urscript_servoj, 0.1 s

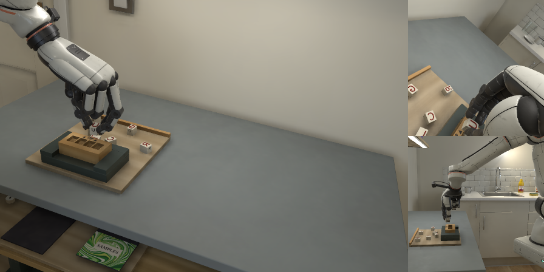R joints 33 8 115 -65 60 84, 435 -390 114, 1 -4 -100, -22 -97 4, 13, tips 20 50 176, 33 84 178, 9 84 178, -14 61 79, -31 60 72. Torso joints 482. Camera -332 -539 539, 86 -11 -50, -6 -99 10
servoj([0.5711, 0.1466, 2.0143, -1.1306, 1.0542, 1.4645])
rq_move(230)
set_thumb([0.020, 0.050, 0.176])
set_index([0.033, 0.084, 0.178])
set_middle([0.009, 0.084, 0.178])
set_ring([-0.014, 0.061, 0.079])
set_little([-0.031, 0.060, 0.072])
set_torso([0.482])

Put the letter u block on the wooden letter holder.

servoj([0.5464, 0.1738, 1.9865, -1.1326, 1.1855, 1.5237])
rq_move(254)
set_thumb([0.021, 0.058, 0.174])
set_index([0.033, 0.080, 0.176])
set_middle([0.009, 0.079, 0.176])
